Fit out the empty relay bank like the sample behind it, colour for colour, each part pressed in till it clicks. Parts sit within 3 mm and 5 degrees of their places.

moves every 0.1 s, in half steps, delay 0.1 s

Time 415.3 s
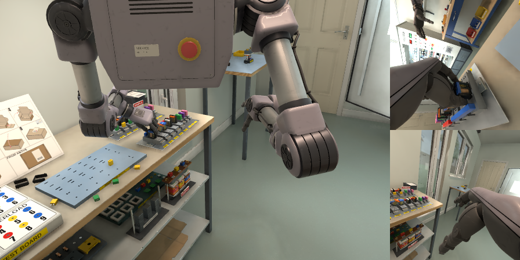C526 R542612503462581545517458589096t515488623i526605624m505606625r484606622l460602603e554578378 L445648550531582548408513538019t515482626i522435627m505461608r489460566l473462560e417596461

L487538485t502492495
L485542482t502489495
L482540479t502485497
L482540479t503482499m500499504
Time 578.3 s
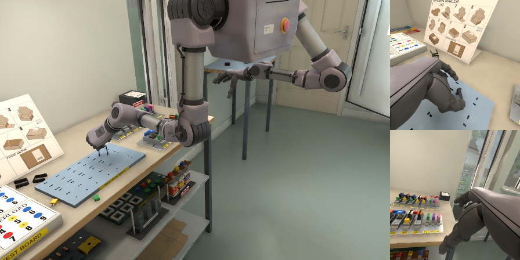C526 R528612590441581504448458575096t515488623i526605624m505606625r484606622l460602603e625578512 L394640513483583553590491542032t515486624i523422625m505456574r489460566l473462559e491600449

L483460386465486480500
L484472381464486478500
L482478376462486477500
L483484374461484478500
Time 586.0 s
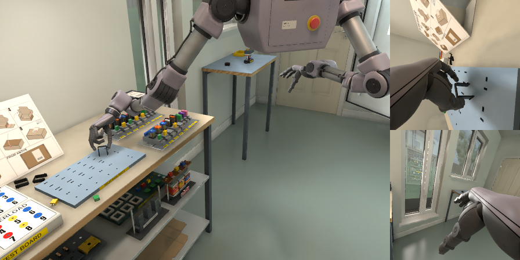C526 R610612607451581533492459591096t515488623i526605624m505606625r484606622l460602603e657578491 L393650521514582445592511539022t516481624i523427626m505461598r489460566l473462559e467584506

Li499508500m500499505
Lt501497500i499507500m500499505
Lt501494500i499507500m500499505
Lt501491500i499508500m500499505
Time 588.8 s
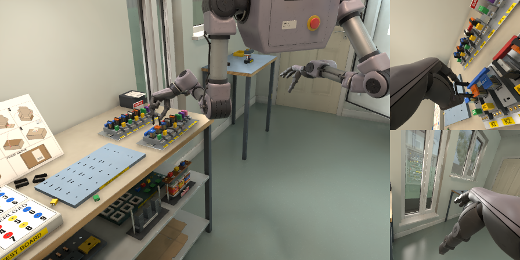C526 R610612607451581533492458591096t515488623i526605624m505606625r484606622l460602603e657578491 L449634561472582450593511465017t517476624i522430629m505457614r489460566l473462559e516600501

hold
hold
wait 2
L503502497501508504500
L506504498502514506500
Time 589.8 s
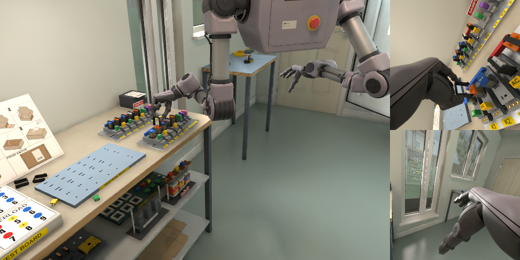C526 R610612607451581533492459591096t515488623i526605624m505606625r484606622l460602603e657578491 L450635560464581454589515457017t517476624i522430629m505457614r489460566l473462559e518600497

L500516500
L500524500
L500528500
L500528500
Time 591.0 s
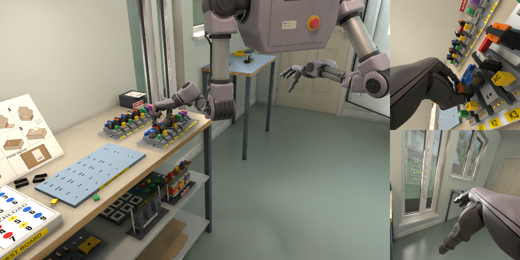C526 R610612607451581533492459591096t515488623i526605624m505606625r484606622l460602603e657578491 L450645560464581454589515457017t517476624i522430629m505457614r489460566l473462559e518600497

hold
hold
hold
L502506499
L502510499
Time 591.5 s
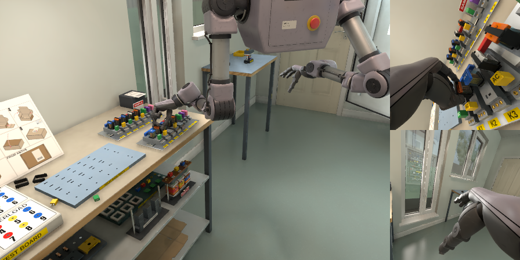C526 R610612607451581533492459591096t515488623i526605624m505606625r484606622l460602603e657578491 L450645560464581454589515457017t517476624i522430629m505457614r489460566l473462559e519600497

L503512497
L502514496t500501501
L503518495502500499500t500502501
L503520495m500498503
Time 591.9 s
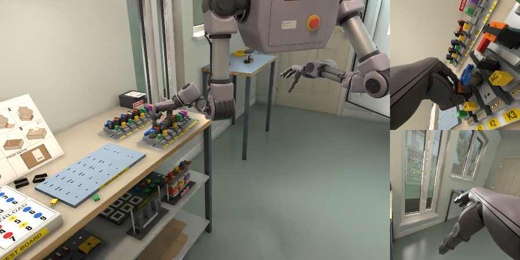C526 R610612607451581533492458591096t515488623i526605624m505606625r484606622l460602603e657578491 L450646560464581454589515457018t516477624i522430629m505458612r489460566l473462559e519599497

L506520492t501498500m500495506
L508524491t501496500m500493507
L509526489t501494500m500491508
L509530489
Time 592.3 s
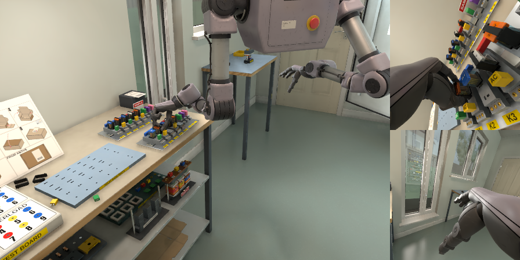C526 R610612608451581533492458591096t515488623i526605624m505606625r484606622l460602603e657578491 L449647561463581455589516457019t516480625i522433628m505460610r489460566l473462559e519599497

hold
L511528488
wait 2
L509516492t500498499i499504499m500499502
L506506495t500501500i500501500m500501500
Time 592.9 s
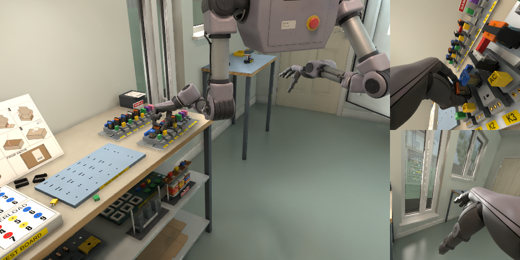C526 R610612608451581533492458591096t515488623i526605624m505606625r484606622l460602603e657578491 L449647560463581455589516457019t516479626i522432628m505459609r489460566l473462559e519600497

L505502496i500501500m500501500
L503498497i500501500
L502496499t500502500i500500499
L502494499t500503500m500501497
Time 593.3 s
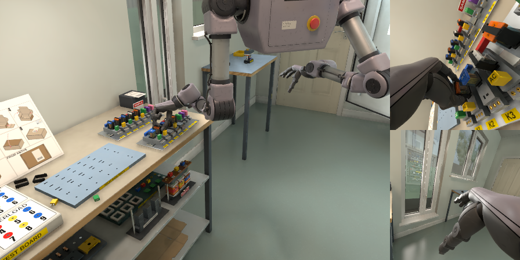C526 R610612607451581533492458591096t515488623i526605624m505606625r484606622l460602603e657579491 L450647560464582454589515457019t516479625i522430629m505460610r489460566l473462559e518600497

L500486500t499503499i500499497m500503485
L499474498t499503499i500498497m500501477
L485460489502498499500t499504499i500496497m500498475
L468454472506496498500t500506500i501494499m500495482
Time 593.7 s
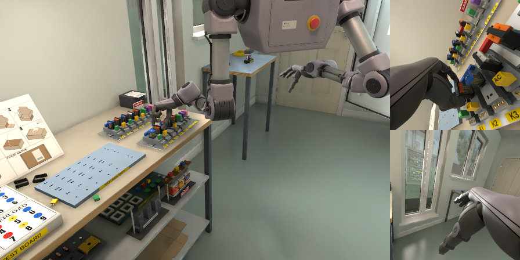C526 R611612607451581533492458591096t515488623i526605624m505606625r484606622l460602603e657578491 L449643560465582455589515457023t515483625i523428625m505462590r489460566l473462559e517599495

L438462448509494495500t500504500i500496500
L413472427512490493500t500501500i500499501
L402486420514488491500t500498500m500499498
L409498425516488492500t500497500m500499498
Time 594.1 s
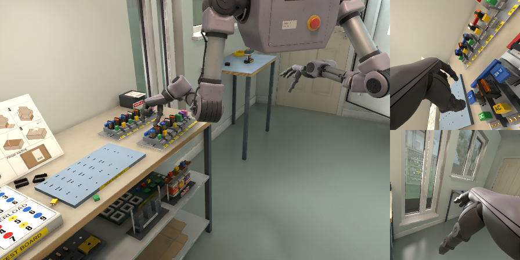C526 R610612607451581532492459591096t515488623i526605624m505606625r484606622l460602603e657578491 L435636548471586459592514463031t515487624i523423625m505458576r489460566l473462559e495592479

L430512441512490493500t500497500
L455516462507494496500
L479514481
hold
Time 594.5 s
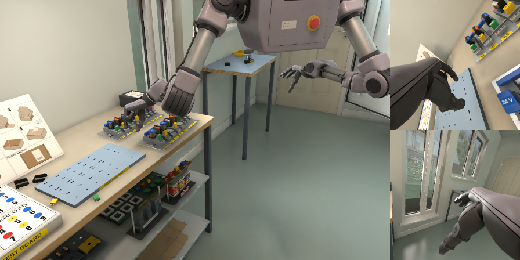C526 R610612607451581532492459591096t515488623i526605624m505606625r484606622l460602603e657578491 L423638538477590464595513470029t515484625i523424626m505457574r489460566l473462559e480581470

L499502498500500500500
hold
hold
B500501501
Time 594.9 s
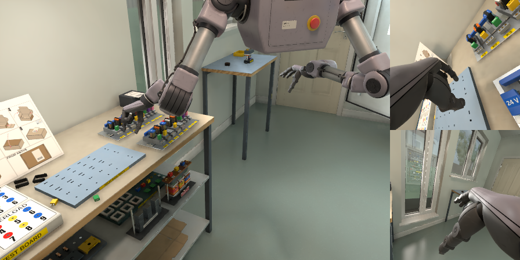C526 R610612607451581533492459591096t515488623i526605624m505606625r484606622l460602603e657578491 L422638537477591465595513470028t515484625i523424626m505457574r489460566l473462559e480581470

B497506503
L500500500 B493516509
B488527515
B483538522
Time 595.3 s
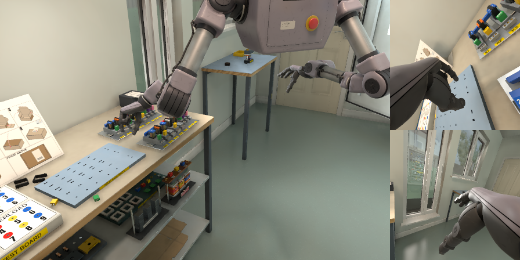C526 R604612604450581531489458590096t515488623i526605624m505606625r484606622l460602603e652578489 L417639530478591464595513472028t515484625i523424626m505457574r489460566l473462559e477581463

B478547526
B474554530
B473558533
B472560535
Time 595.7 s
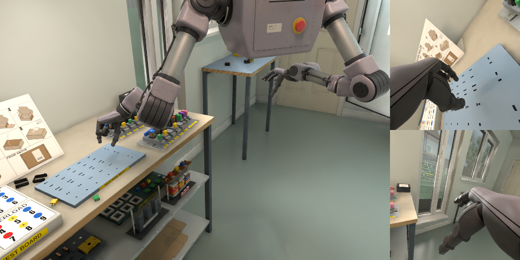C526 R578612590448581527482459589096t515488623i526605624m505606625r484606622l460602603e636578480 L398639500481591462597513480028t515484625i523424626m505457574r489460566l473462559e463581439

B472560534
B472557533
B474553531
B478547527
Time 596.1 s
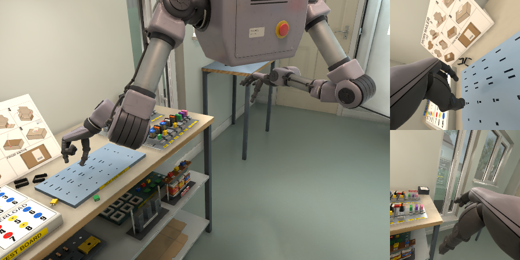C526 R550612572445581522473459587096t515488623i526605624m505606625r484606622l460602603e620578468 L381638465484591461599513490028t515484625i523424626m505457574r489460566l473462559e451581411

B482540522
B487529517
B492518511
B497507504
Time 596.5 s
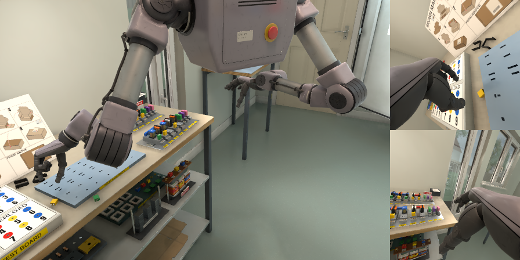C526 R536612561444581519469459586096t515488623i526605624m505606625r484606622l460602603e611578461 L372638445486591460599513495028t515484625i523424626m505457574r489460566l473462559e446581395

hold
hold
hold
hold
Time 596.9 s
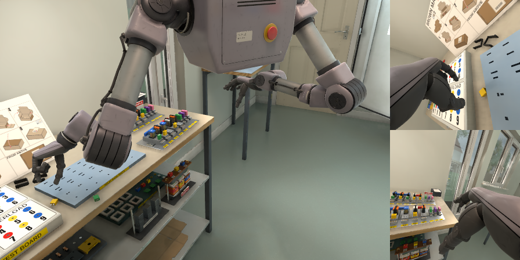C526 R537612561444581519469459585096t515488623i526605624m505606625r484606622l460602603e611578461 L373638445486591460599513495028t515484625i523424626m505457574r489460566l473462559e446581395

hold
L500502500
L498518501t500496500i500504500
L498538501t500495500i500505500
L500564503i500505500
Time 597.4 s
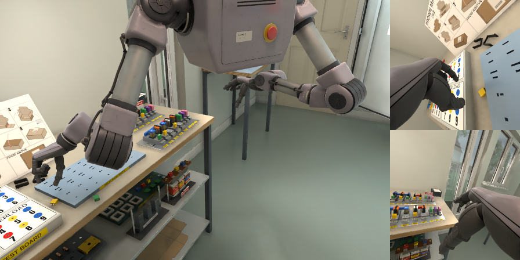C526 R536612561444581519469459585096t515488623i526605624m505606625r484606622l460602603e611578461 L372642445487591460599512495024t515481625i523427626m505457574r489460566l473462559e448583397

L500580503t500496500i500505500
L500576503t500496499i500505499
L500558500t501481495i498519494m500500498r500500498l500500498
L499538498t500499500i500501500m500499500r500501500l500501500
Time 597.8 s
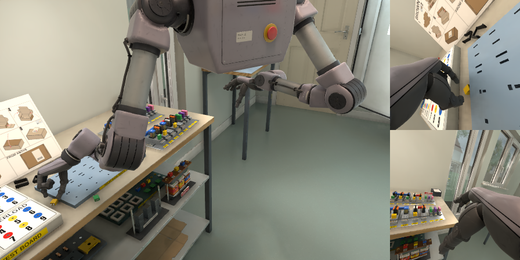C526 R536612561444581519469458585096t515488623i526605624m505606625r484606622l460602603e611578461 L372657446487590460599513495011t516472623i522437624m505457574r489460566l473462559e453589405

L500524500t500493499i499506499m500500499r500500499l500500499
L500512500t499508502i501490503m500500501r500500501l500500501
L500506500
Lt500506501
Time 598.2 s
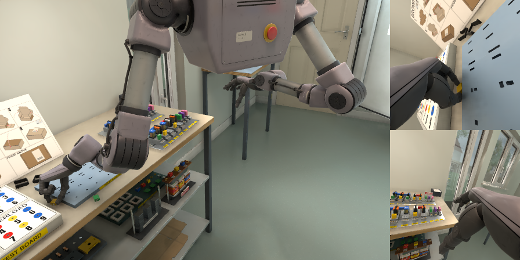C526 R536612561444581519469458585096t515488623i526605624m505606625r484606622l460602603e611578461 L372661446486590460599513495013t515473624i522434625m505456574r489460566l473462559e454590406

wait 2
Lt500499501i500502500
Lt500496501i499505500
hold
Lt501494500i500505500
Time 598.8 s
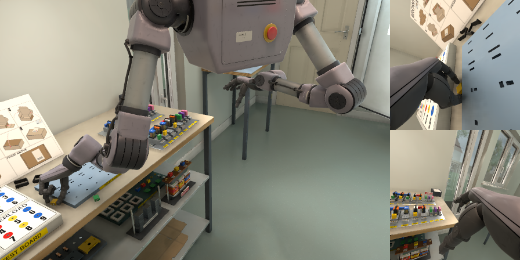C526 R536612561444581519469458585096t515488623i526605624m505606625r484606622l460602603e611578461 L372660446487591460599513495012t514472625i522435626m505456574r489460566l473462559e454590406

Lt501494500i500505500
Lt501494500i500505500
Lt501498499i500502499
Lt501494498i499506498m500500499r500500499
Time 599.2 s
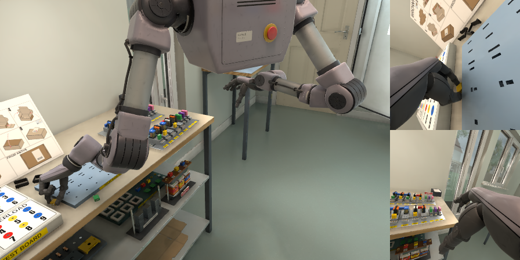C526 R536612561444581519469459585096t515488623i526605624m505606625r484606622l460602603e611578461 L372660446487591460599512495006t514468625i522439626m505456574r489460566l473462559e454590406

Lt502489496i499510496m500500497r500500497l500500498
Li499509497
Lt502494498i500505498m500500497r500500497l500500497
Lt502495499m500500497r500500497
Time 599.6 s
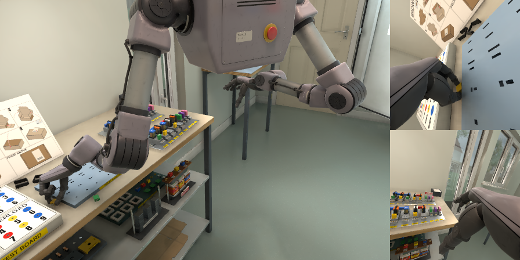C526 R536612561444581519469459585096t515488623i526605624m505606625r484606622l460602603e611578461 L372661446487591460599513495004t514467624i522440625m505456571r489460563l473462557e454590406

Lm500500497l500500498
Lm500500497r500499498l500499498
hold
hold
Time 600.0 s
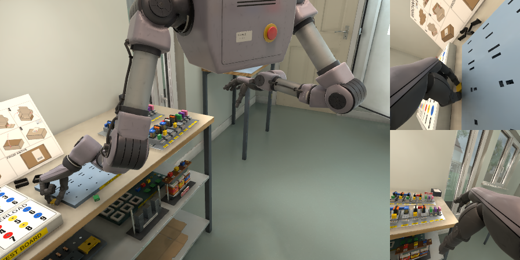C526 R536612561444581519469459585096t515488623i526605624m505606625r484606622l460602603e611578461 L372661446486591460599513495005t514468624i522439625m505456567r488459560l473461554e454590406

L500498500
L500486500
L503472503500502500500
L516462513500514500500
L535460523499528498500
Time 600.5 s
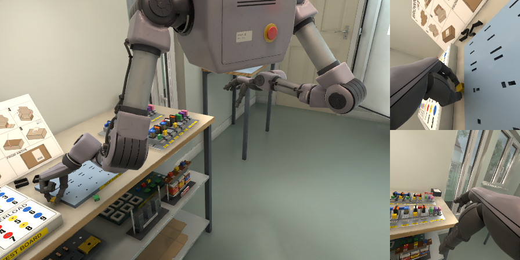C526 R536612561444581519469459585096t515488623i526605624m505606625r484606622l460602603e611578461 L372657446486591460599513494005t514468624i522439625m505456567r488459560l473461554e454589403

L555470535499544498500t501493498i499506498m500499499r500499499l500499499
L566484544502554499500t501492498i499507498m500499498r500499498l500499498
L562504542502552499500t501491498i499509498m500500497r500499498
L551518536502542499500t502490497i499510497m500500497r500499498l500499498
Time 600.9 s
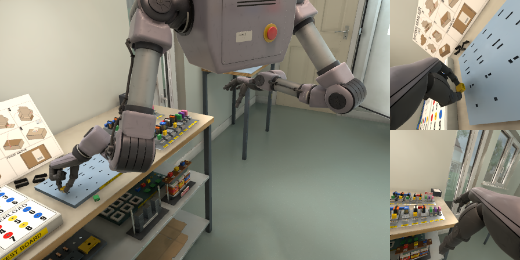C526 R536612561444581519469459585096t515488623i526605624m505606625r484606622l460602603e611578461 L384651454474591466592512462005t514467624i522439625m505455566r488458558l472461553e463586396

L531526521502526499500t502489497i499511496r500499498
L512526508t503487496i499512495
L501518502t503489497i499510496
L498508501501500502500t503493498i500506498
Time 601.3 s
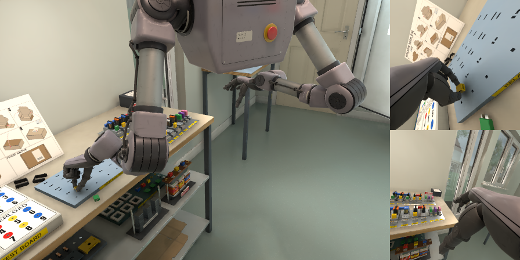C526 R536612561444581519469459585096t515488623i526605624m505606625r484606622l460602603e611578461 L389656458470591471585511448004t513467624i522440625m505456563r488457556l472460551e467587397

L500504500t503495499i500505499m500500501r500501501
Ll500501501
Lm500500502r500501502
Lt501494498
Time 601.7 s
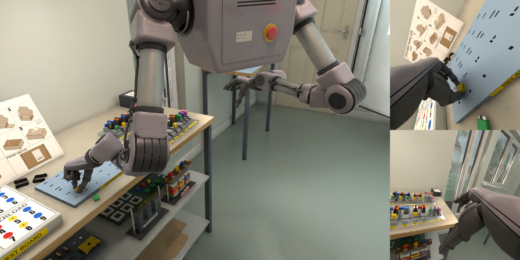C526 R536612561444581519469459585096t515488623i526605624m505606625r484606622l460602603e611578461 L389657458469591471585512448005t515467624i522439626m505456564r488458557l472460552e468587397

hold
hold
hold
hold
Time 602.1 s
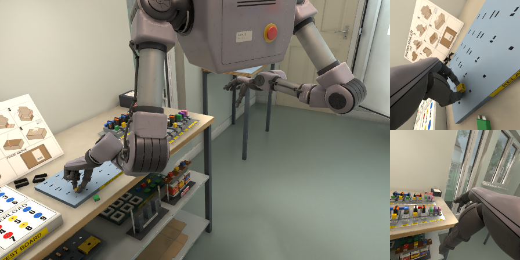C526 R536612561444581519469459585096t515488623i526605624m505606625r484606622l460602603e611578461 L389657458469591471585512448005t514467624i522439626m505456565r488458558l472461552e468587397

L500500503
hold
hold
hold
